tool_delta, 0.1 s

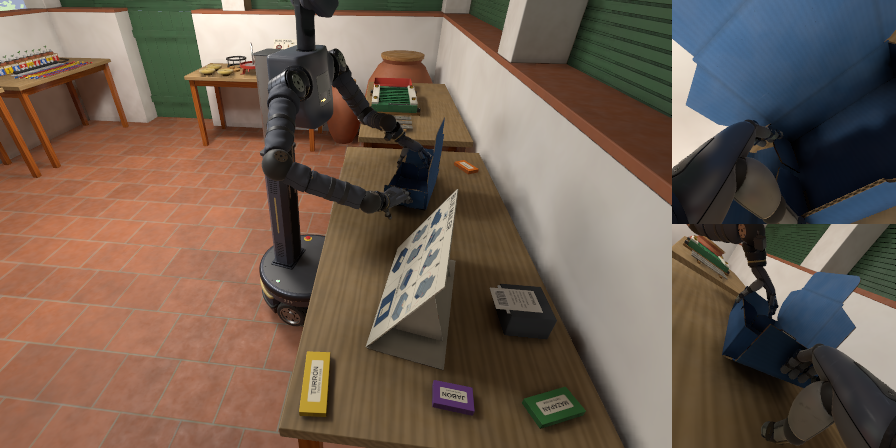R 222 718 1134, 33 87 37, 58 -50 64, 68, tips 15 6 125, 21 88 126, 4 88 125, -12 89 122, -28 91 108. L 346 706 1463, 15 99 -5, -94 16 31, 96, tips 15 18 120, 21 -109 123, 4 -112 122, -12 -112 119, -28 -110 99. Base. Camera 780, 0 57 82, 100 0 0

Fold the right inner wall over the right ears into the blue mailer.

R508526510486500500501t500500500i500500500m500500500r500500500l500500500 L500502507496500500499t500497500i500496498m500511502r500500500l500500500 B500500500
